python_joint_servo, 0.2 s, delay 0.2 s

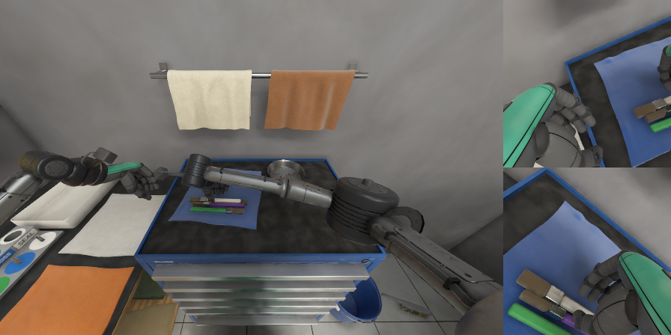R joints 72 0 -83 80 32 -87 80, 499 131 149, 1 0 -100, 100 -5 1, 19, tips 15 30 124, 21 64 125, 4 64 125, -12 65 122, -28 67 109. L joints 4 58 6 117 67 -69 27, 460 305 211, 0 -34 -94, -100 1 -1, 26, tips 15 -26 124, 21 -67 126, 4 -67 126, -12 -68 122, -28 -69 109. Torso joints 360. Base. Head 0 36. Camera 100 0 579, 79 0 -61, 0 -100 0
right.servo_j([1.254, 0.004, -1.445, 1.391, 0.565, -1.513, 1.403])
right.gripper.move(0.019)
right.move_thumb(0.015, 0.030, 0.124)
right.move_index(0.021, 0.064, 0.125)
right.move_middle(0.004, 0.064, 0.125)
right.move_ring(-0.012, 0.065, 0.122)
right.move_little(-0.028, 0.067, 0.109)
left.servo_j([0.074, 1.021, 0.110, 2.035, 1.173, -1.212, 0.467])
left.gripper.move(0.026)
left.move_thumb(0.015, -0.026, 0.124)
left.move_index(0.021, -0.067, 0.126)
left.move_middle(0.004, -0.067, 0.126)
left.move_ring(-0.012, -0.068, 0.122)
left.move_little(-0.028, -0.069, 0.109)
torso.move(0.360)
base.move(0.000, 0.000, 0.000)
head.move(-0.001, 0.629)

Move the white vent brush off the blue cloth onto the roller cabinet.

right.servo_j([1.242, 0.001, -1.454, 1.380, 0.553, -1.499, 1.408])
right.gripper.move(0.020)
right.move_thumb(0.015, 0.029, 0.124)
right.move_little(-0.027, 0.066, 0.109)
left.gripper.move(0.025)
left.move_little(-0.028, -0.070, 0.109)
head.move(-0.003, 0.629)
